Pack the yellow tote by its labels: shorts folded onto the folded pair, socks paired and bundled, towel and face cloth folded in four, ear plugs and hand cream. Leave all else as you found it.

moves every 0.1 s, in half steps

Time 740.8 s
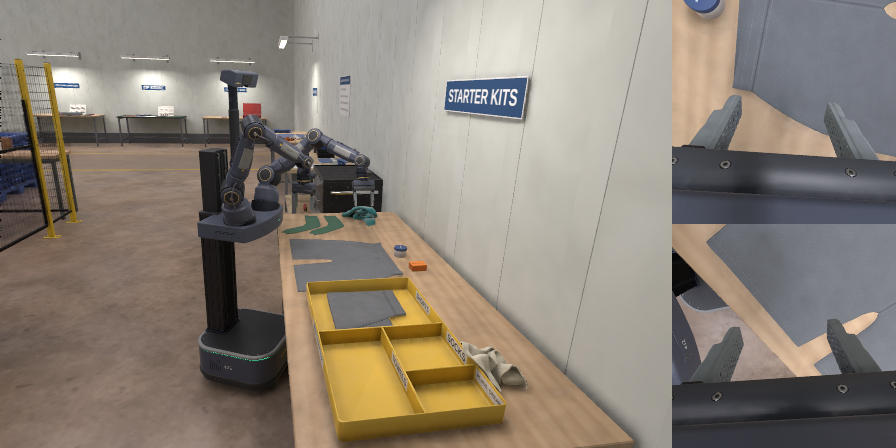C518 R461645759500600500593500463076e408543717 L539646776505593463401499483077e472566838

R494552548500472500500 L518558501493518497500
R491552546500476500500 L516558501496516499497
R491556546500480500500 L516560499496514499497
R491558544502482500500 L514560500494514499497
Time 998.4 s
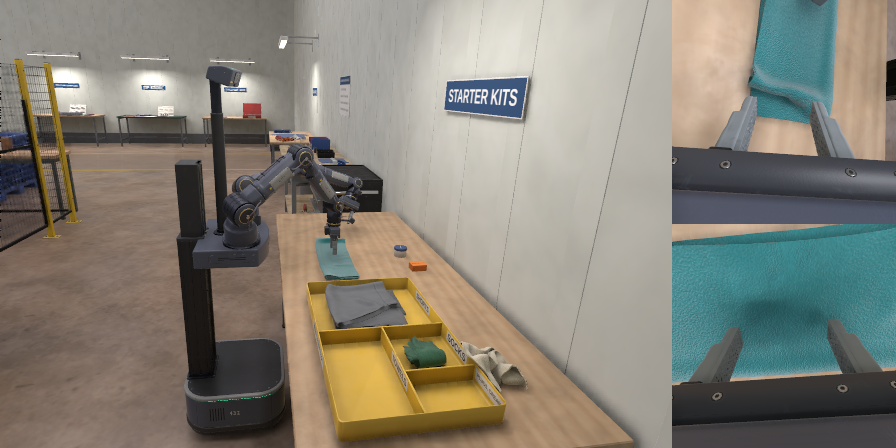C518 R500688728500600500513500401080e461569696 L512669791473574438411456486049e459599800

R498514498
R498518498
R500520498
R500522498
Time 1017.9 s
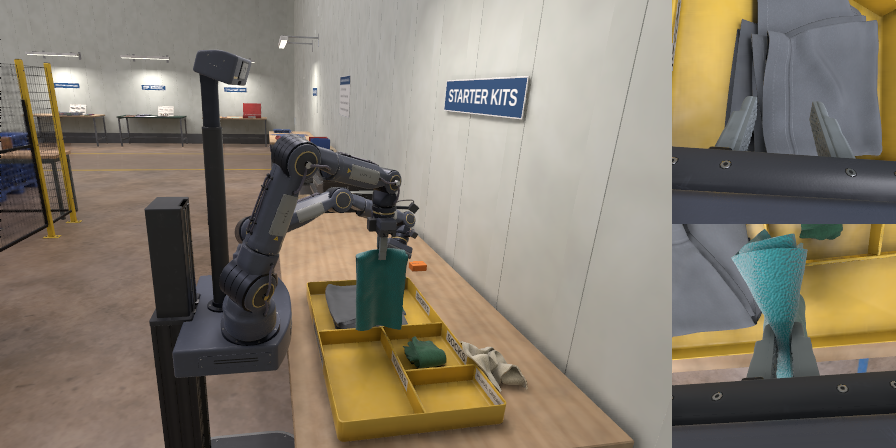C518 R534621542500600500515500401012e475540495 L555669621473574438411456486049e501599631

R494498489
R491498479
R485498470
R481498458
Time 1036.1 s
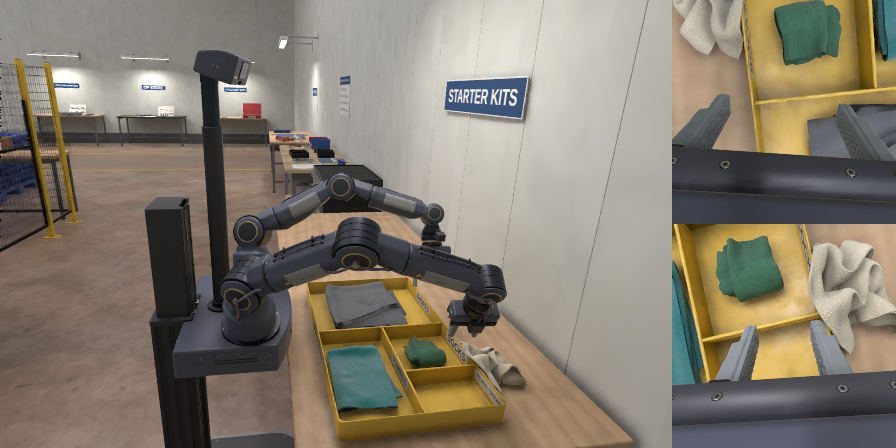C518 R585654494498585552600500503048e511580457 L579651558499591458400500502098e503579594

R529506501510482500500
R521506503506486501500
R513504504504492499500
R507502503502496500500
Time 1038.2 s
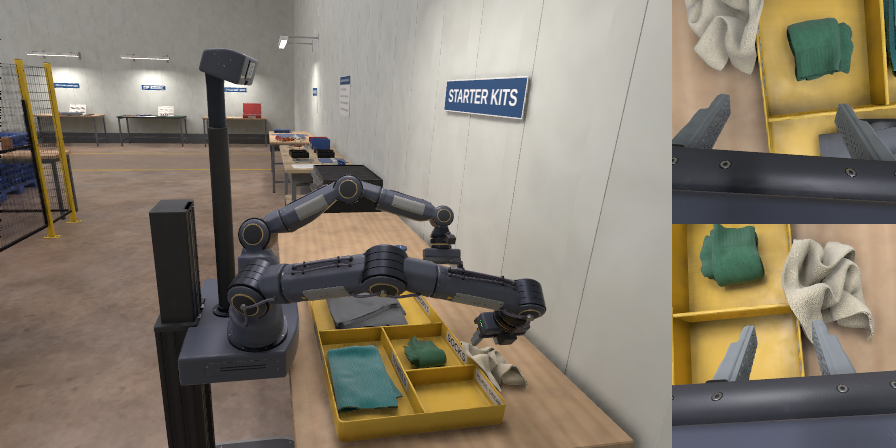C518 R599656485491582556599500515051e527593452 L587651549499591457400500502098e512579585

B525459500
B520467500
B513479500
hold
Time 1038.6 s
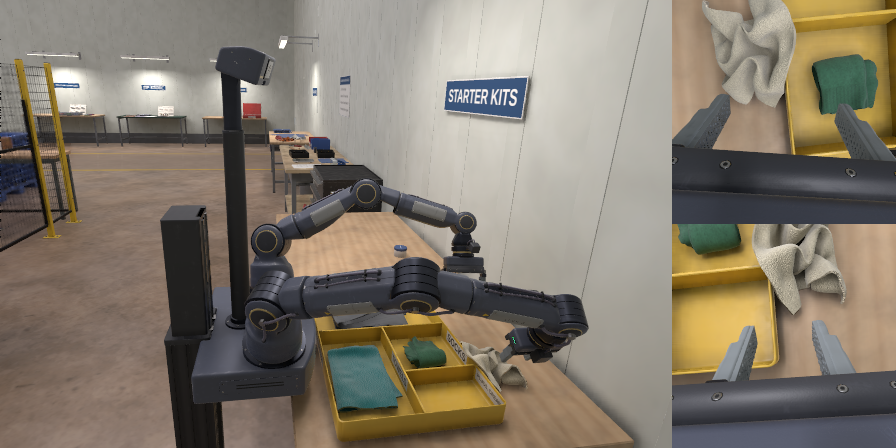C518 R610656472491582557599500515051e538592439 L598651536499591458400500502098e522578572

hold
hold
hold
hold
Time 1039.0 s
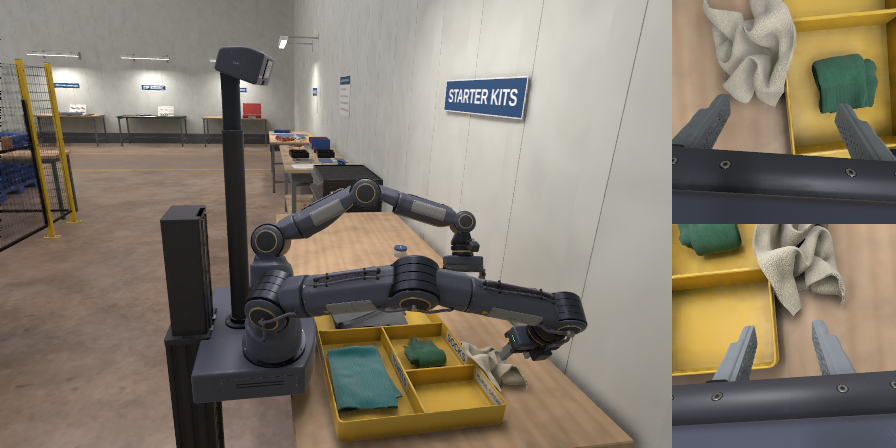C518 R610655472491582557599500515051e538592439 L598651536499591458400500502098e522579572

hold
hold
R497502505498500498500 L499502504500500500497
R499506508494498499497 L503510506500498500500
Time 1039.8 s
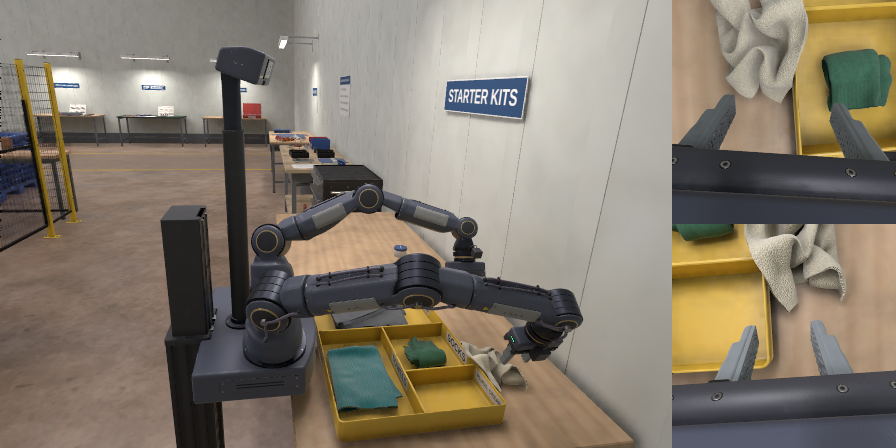C518 R612661475491588548598500518048e540592444 L601657538501591459400500498081e525583572

R503526518481496495500 L510534513504494499500
R503526516481496495496 L508532511502494500485
R501528518481494497500 L506534509502494500500
R501530516481494495500 L505536505504494499495
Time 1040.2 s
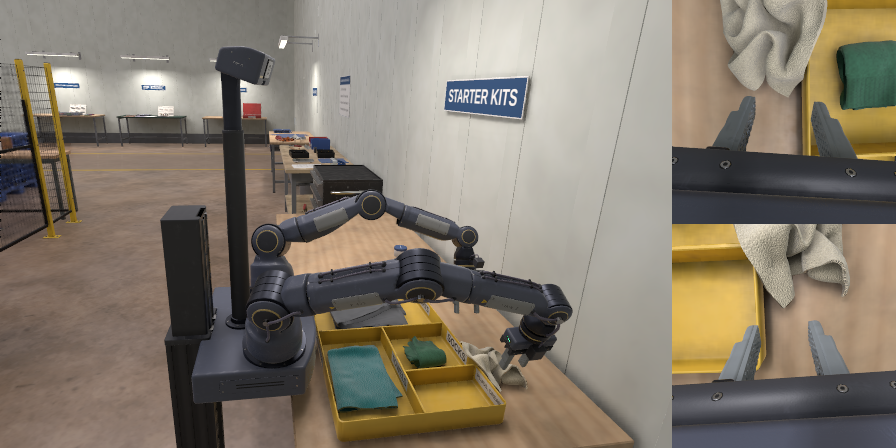C518 R613666478492593536598500521044e542592450 L603664540502592461400500494052e527588572

R500528514483496495500 L505536503504494499500
R500526512483496495500 L502534502504494499496
R500530512481496495500 L500536502502494500500
R500530512481496495496 L500536502502494500496
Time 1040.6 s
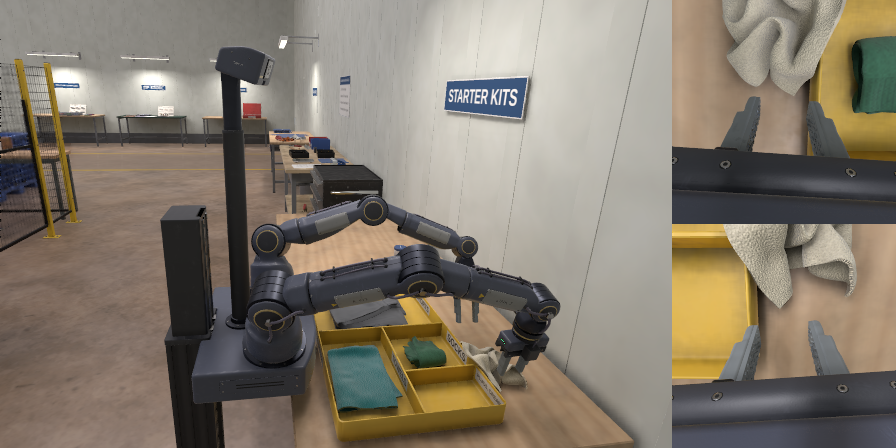C518 R614674482495598521597500525044e543592456 L604674541504593464401500489043e528592571

R498528512483496495500 L500536502502494500500
R498526511485496494500 L500532500504494499500
R499518506489496496500 L498524500
R496512503494498499500 L496514501502498500500
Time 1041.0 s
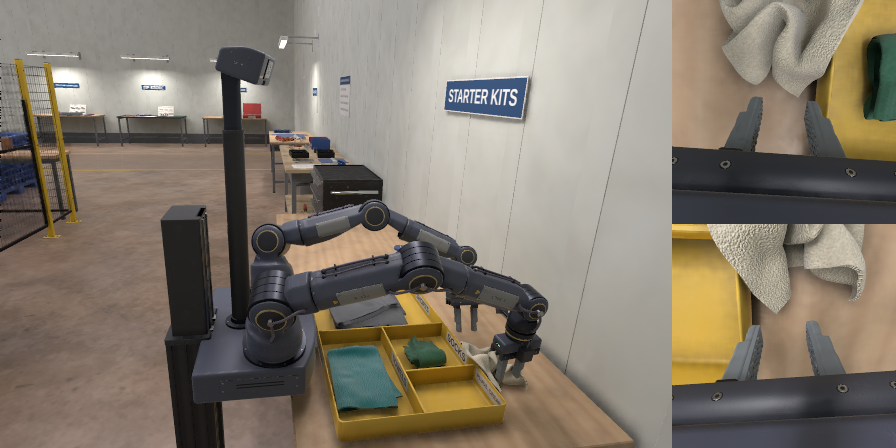C518 R614680484498599510596500528040e544593461 L605681540505594466401500486039e529595570

R496504503496498499500 L498504502
hold
R498496500500500500500 L496498501
R498498500
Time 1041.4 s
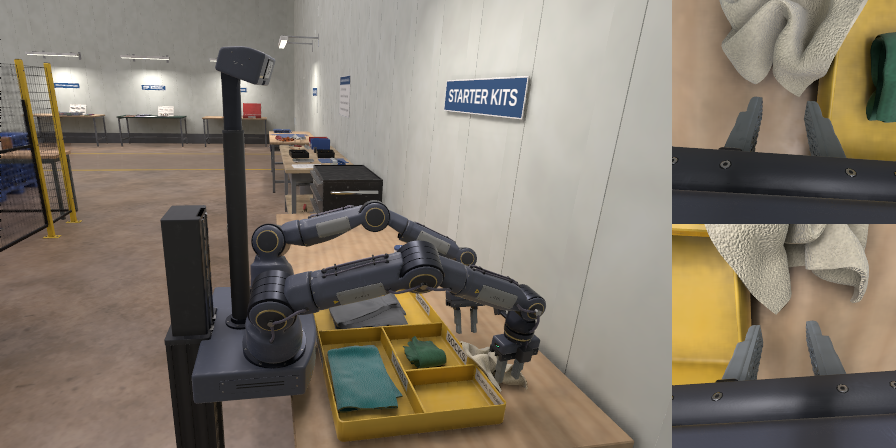C518 R614680484498600508596500529040e544593462 L605682541505594466401500485039e529596569

hold
hold
R496500499502502500500 L496500499
R495504497504502501500 L495504497500500500497
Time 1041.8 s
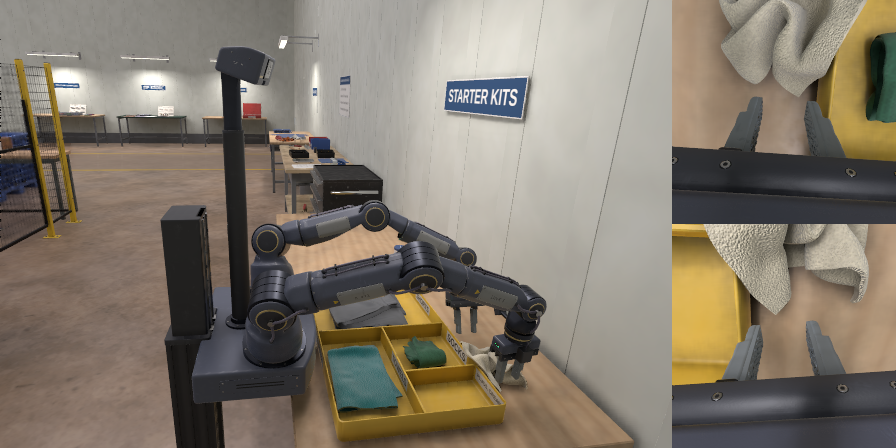C518 R614681484498600509596500529040e544593461 L605682541505594466401500485039e529596569

R497508496509502503500 L495508495
R497510496511504502500 L497510492
R495514495512506502500 L494514491
R493516497512506502500 L494514489
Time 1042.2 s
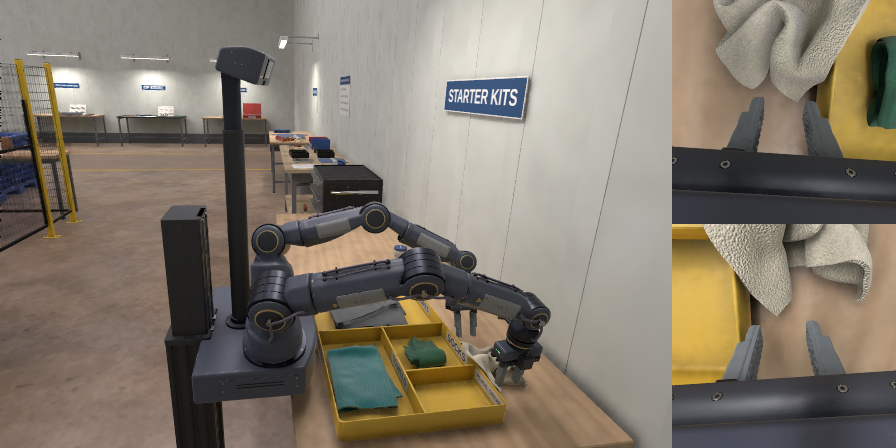C518 R614683483496599517597499526040e544596458 L604685539505594466401500485036e530597569

R494516499513506504500 L496514490
R494516503515506504497 L497514492
R494518503514506502500 L497516494
R495518505512506502500 L497516492500500500497
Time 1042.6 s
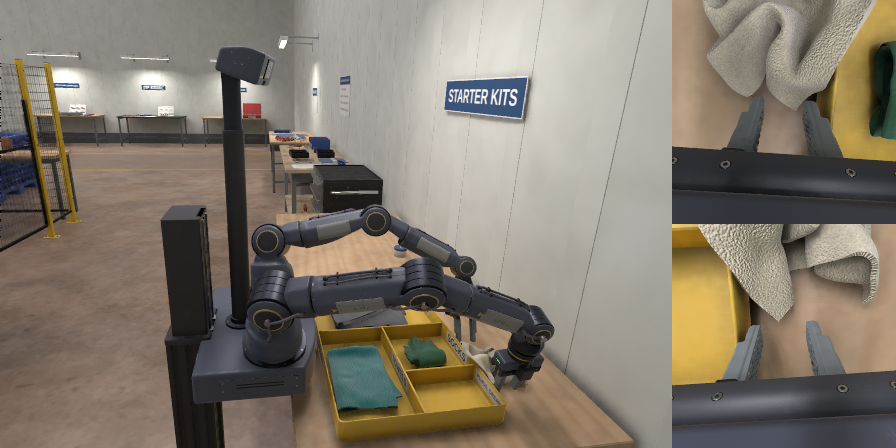C518 R613688483495596527598499521040e545600454 L604688537505594466401500485036e530599567

R495520505513506504500 L497516492
R495520509515506504500 L499516494
R494520513514506502500 L499516494
R493518517512506502500 L497516494
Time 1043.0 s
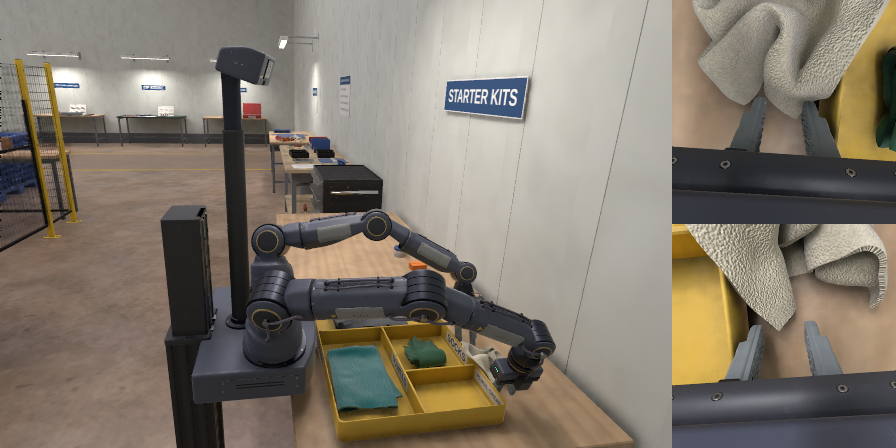C518 R612692485494593537599500517037e545605451 L604692535505594467401500485033e531602566

R494512523508504501500 L497514494
R494508527504500499500 L499514496
R494504525502500500500 L499510496
R495502517502500500500 L498506498
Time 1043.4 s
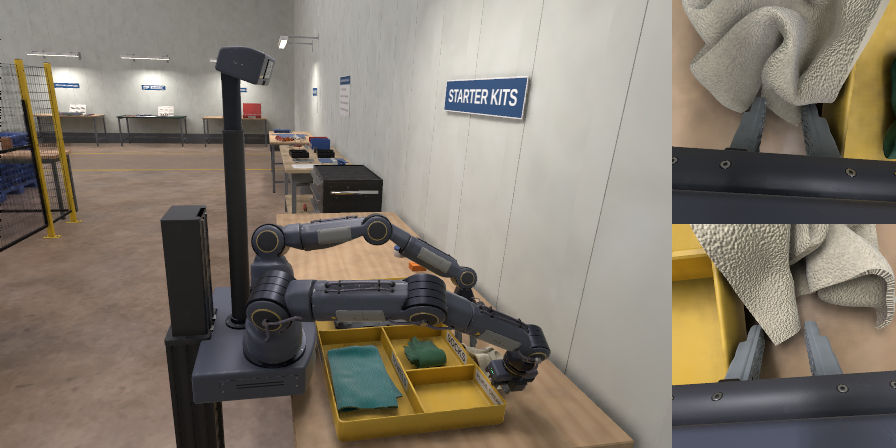C518 R612695490494591541599500515037e546607451 L604696534505594467401500485033e532605565

R495498509
hold
hold
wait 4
R498500500
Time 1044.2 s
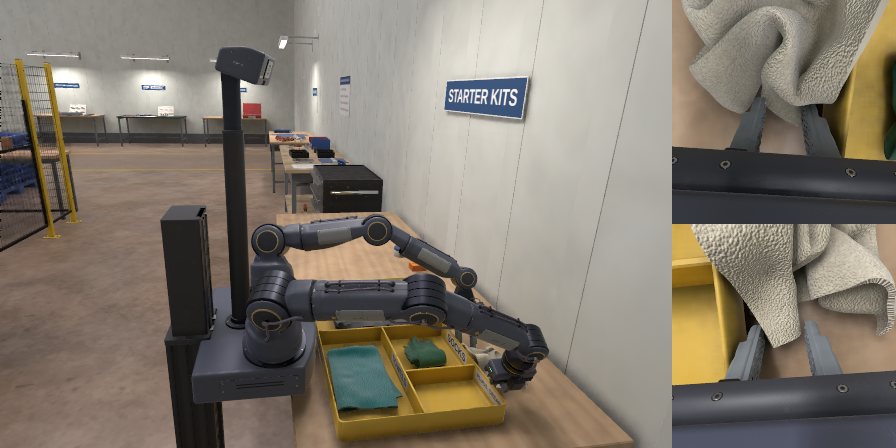C518 R611695491494591542599500515037e546607452 L605696534505594467401500485033e532606565

hold
R498498500
hold
R498498500500500500496 L496500501500500498496
L496502501
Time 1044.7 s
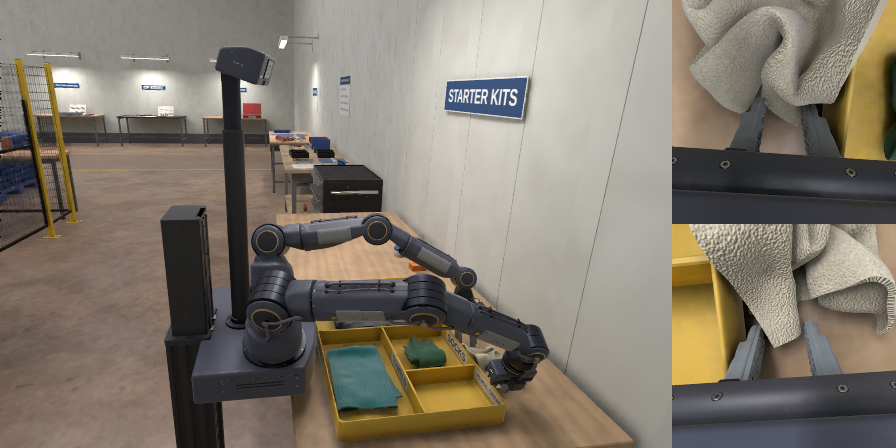C518 R612695491494591542599500516037e546607452 L604696534506594466401501485033e532605565

hold
hold
hold
hold
R498498500500500500493 L498502500500500500495
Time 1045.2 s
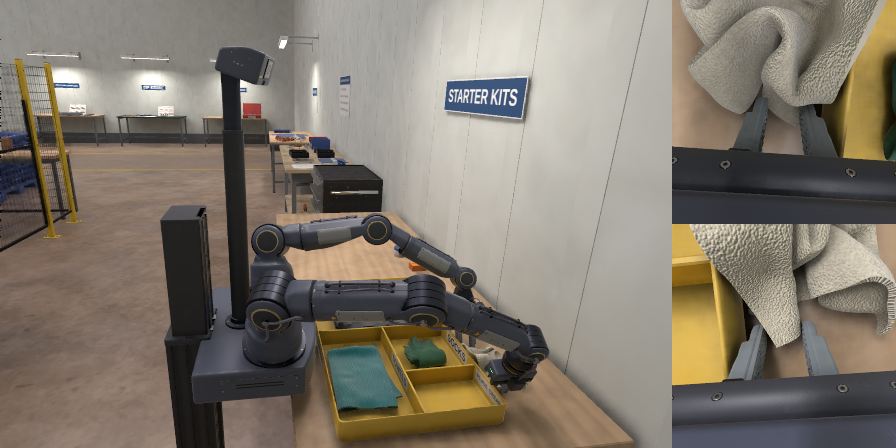C518 R612695491494591542599500516033e546608452 L604696534506594466401500485029e532605565

hold
hold
hold
R496498503500500500496 L496502503500500500496
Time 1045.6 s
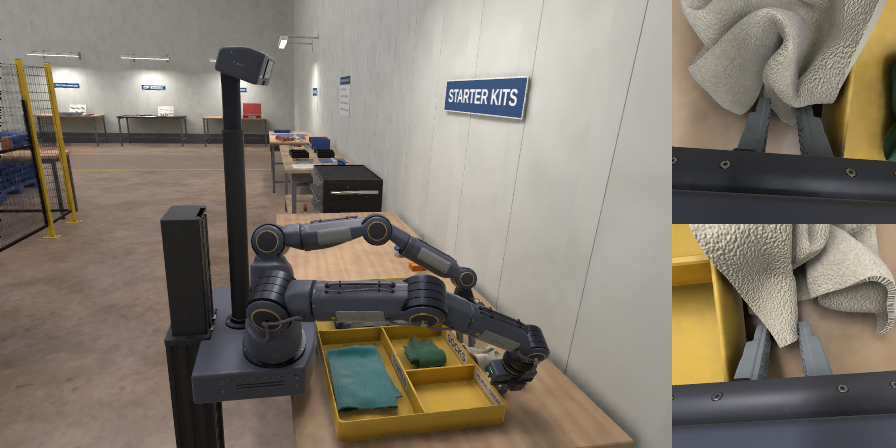C518 R612695491494591542599500516023e546608452 L604696534505594466401500485021e532605565

hold
hold
R498498500
R498498500500500500495 L498502500500500500496
hold
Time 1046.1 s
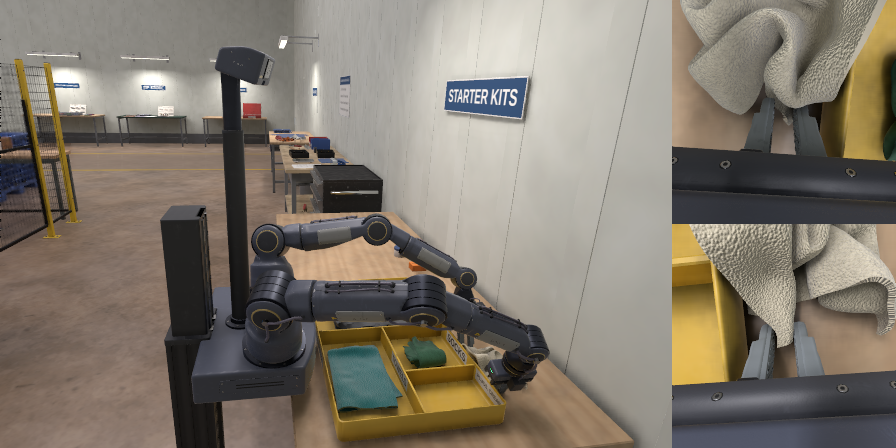C518 R611695491493591542599500516017e546608452 L604696534505594466401500485017e532606565

hold
hold
R498498500500500500495 L496502503500500498495
hold
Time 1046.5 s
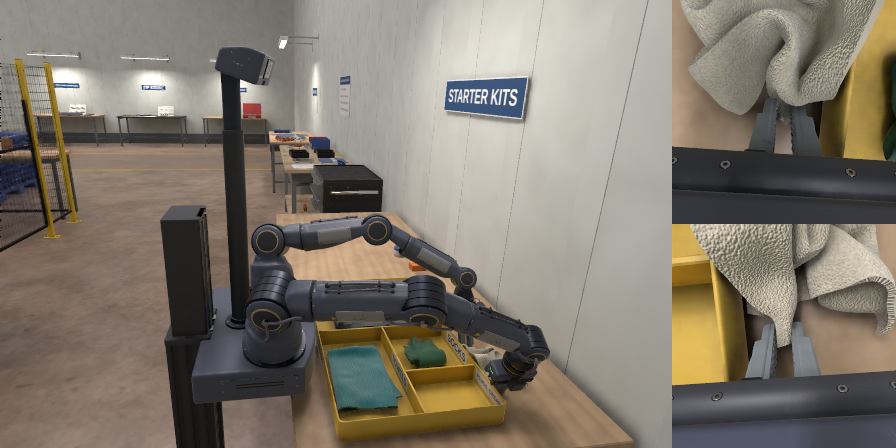C518 R612695491493591542599500516013e546608452 L604696534505594466401500485012e532605565

hold
hold
R496498503500500498493 L498502502500500500494
R496498503500500498493 L498502502500500500494
R498498500
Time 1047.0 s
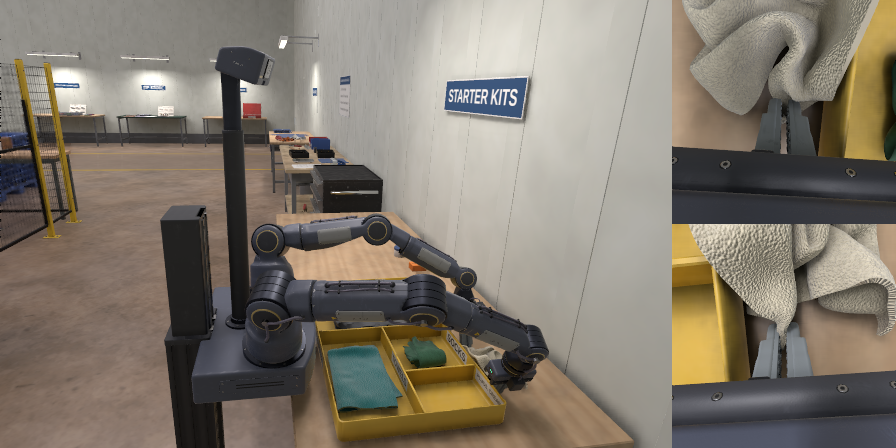C518 R611695491494591542599499516005e546607452 L605696534505594466401500485005e532606566

hold
hold
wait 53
R498494500 L496498503
R498488500 L496494503
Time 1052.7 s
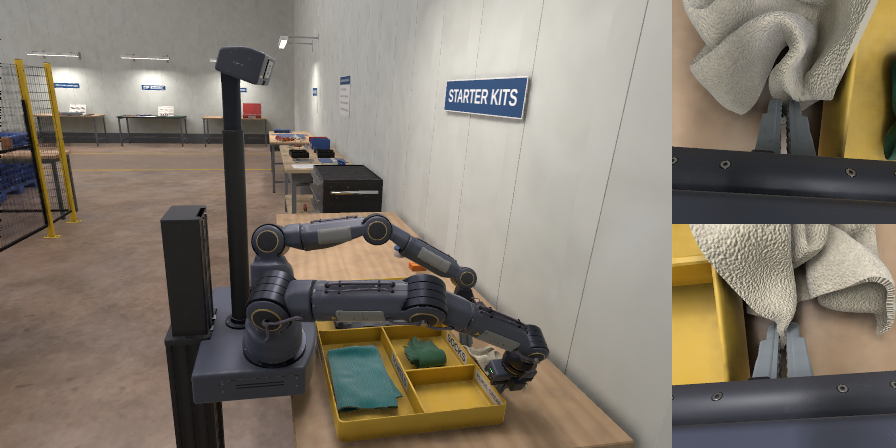C518 R612695490494591542599499516005e546607452 L604695534505594466401500485005e532605566

R498480500498500500500 L498484502
R498472500 L498470502502500500500
R498462500496500501500 L498460502
R498454500496500499500 L498454502502500500500
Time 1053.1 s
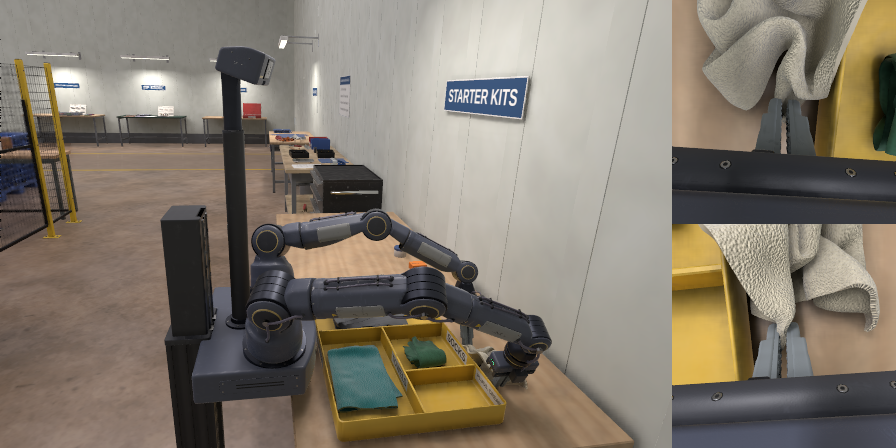C518 R612688490494591540599500515005e545603452 L605689534505594467401500485005e531602566

R498446500495500497500 L501444504504498499500
R498442498495500495500 L499440506504500497500
R497440496493500493500 L497440509505500495500
R497440496491500491500 L496438511509500494500
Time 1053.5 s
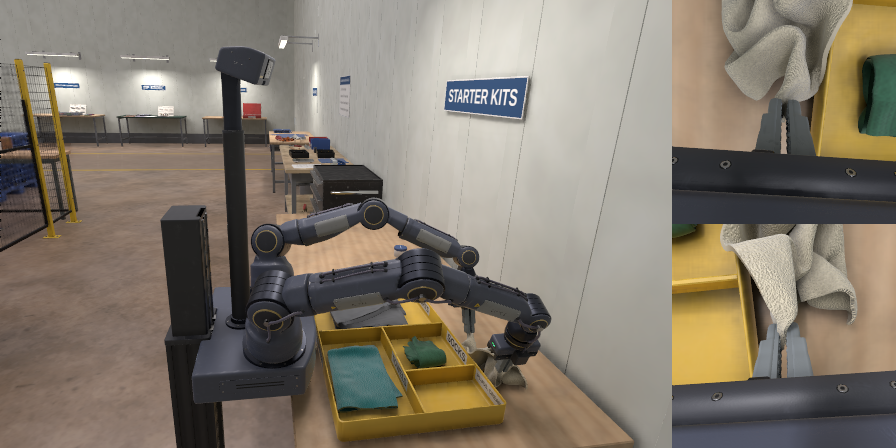C518 R612676490498593536599496515005e542593452 L605676535508595471401503484005e528593565

R497438496491500491500 L494438513509500492500e482450487
R497438496492502489500 L494438513509500492500e478452489
R497438496492502489500 L494438515509500492500e479456493
R495440497490500489500 L492440515509500492500e479460495
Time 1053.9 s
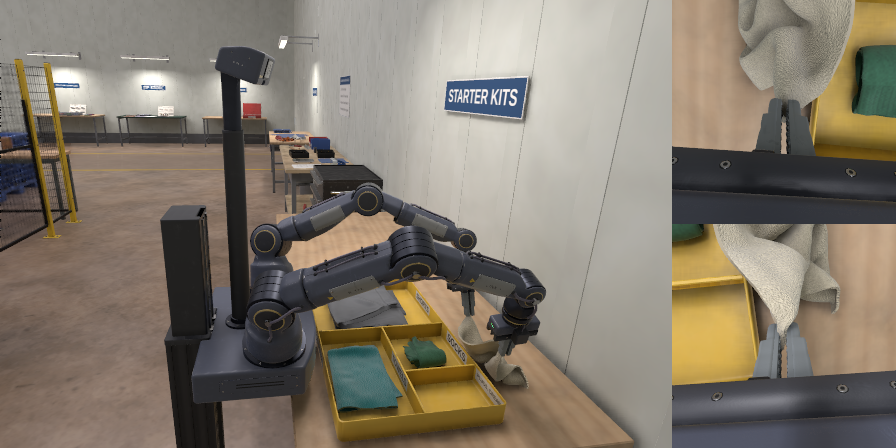C518 R612663488506595529598490515005e537581452 L604663538514596477402510485004e524581563

R496438499492500491500 L492438515509498492500
R494438501492502491500 L492438515509498492500
R494438501492502491500 L492436515507500493500
R492436503494500491500 L490438516507500495500
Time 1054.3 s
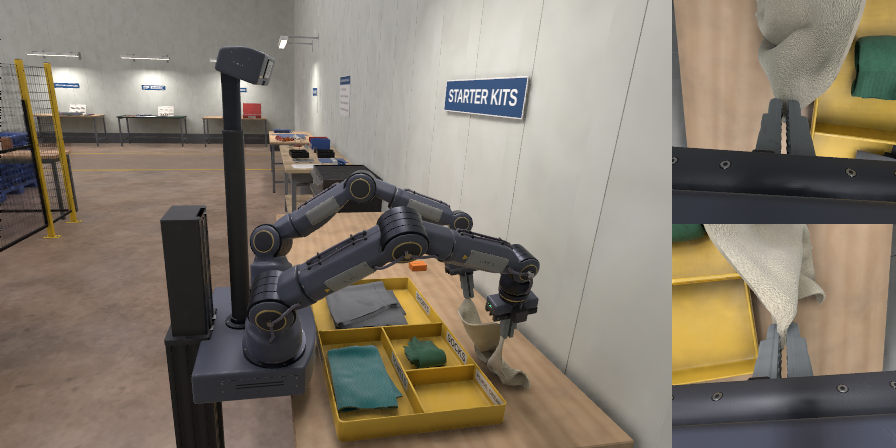C518 R611649488513596524598484515005e532572453 L603649541519597483403517485004e518571563

R490438504495500493500 L490438516507498495500
R491438506494502491500 L490438514507498493500
R489440508492502491500 L488440516507498495500
R489438510492502491500 L487440518509498494500
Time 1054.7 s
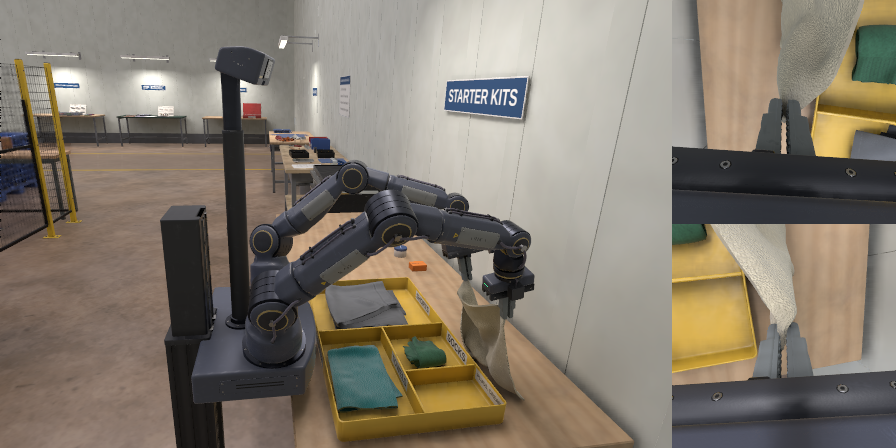C518 R609636490519596519596478515005e526563454 L601636545523597489404521484004e512564563

R489442510495502493500 L487442518509500492500
R487442510495502493500 L485442521507500493500
R486444512495500493500 L483444521506498497500
R484444515495500495500 L483444523506498497500
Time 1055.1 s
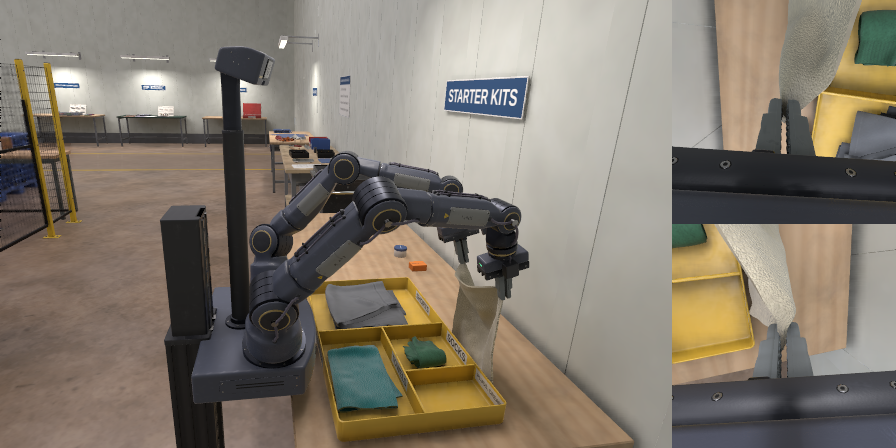C518 R607624492524596515595473515005e520557456 L598624549527596494405526485004e506557564

R482446517495502497500 L482448525
R479448522497502496500 L478448528504500497500
R478450524497500496500 L478450530
R476450526495500497500 L477450530504498499500
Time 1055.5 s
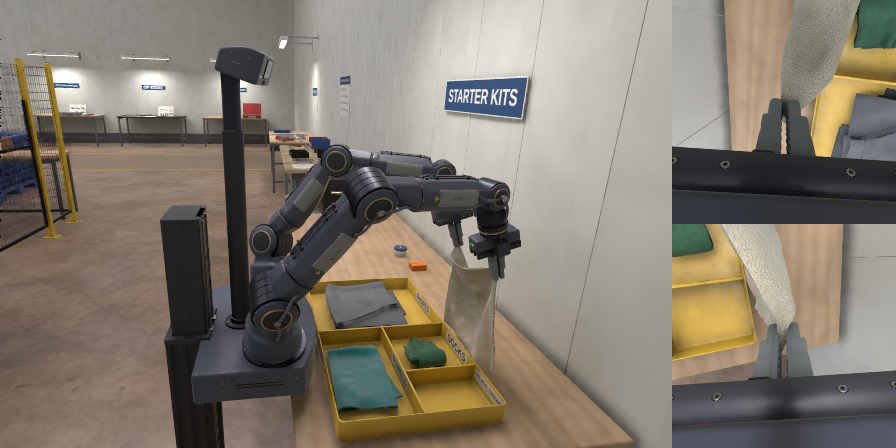C518 R603614496527596513595472515005e515553458 L595614554529596496405528485004e500552567

R477450530495502497500 L475452534504498497500
R475452532 L473452533504500497500e471480509
R474456528498502498500 L473456531504500499500
R478462526497500496500 L476462528504498499500
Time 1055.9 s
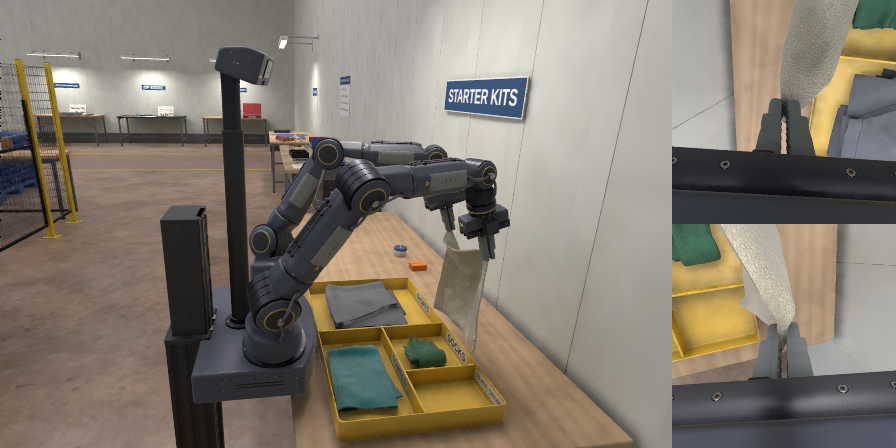C518 R598603503529595510594470514005e511550461 L589603562530595500406530486004e493548569

R481472523497500496500 L482472525
R485478519 L485476521502500498500
R488484512 L488484514
R491488508 L491490508502500500500
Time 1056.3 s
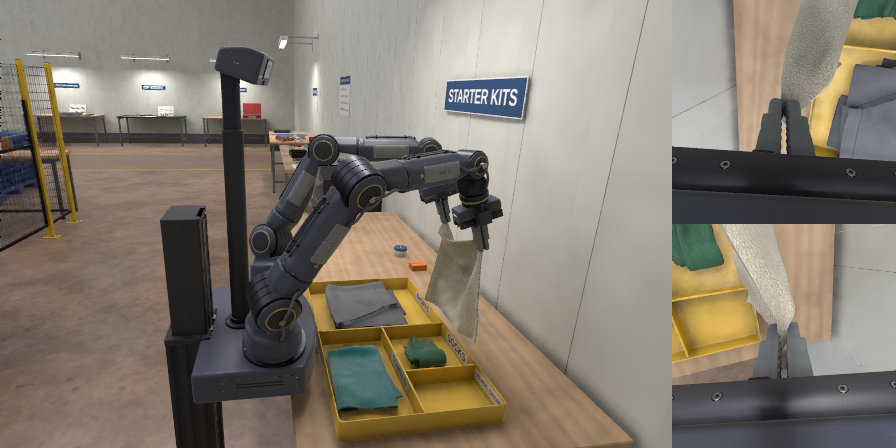C518 R595599507530595509594469515005e509548463 L586599566531595501406531485004e490545571

hold
R498498500
hold
hold
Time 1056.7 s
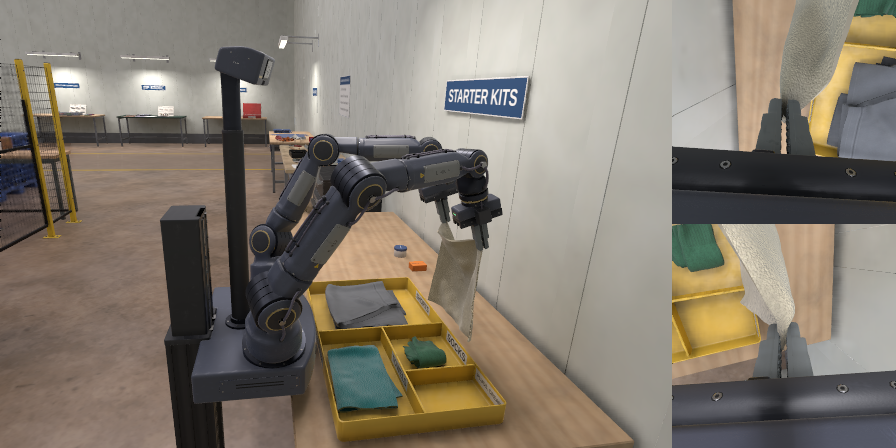C518 R595598507530595509594469515005e509548463 L586599566531595501406531486004e490545571

hold
hold
hold
L496498501
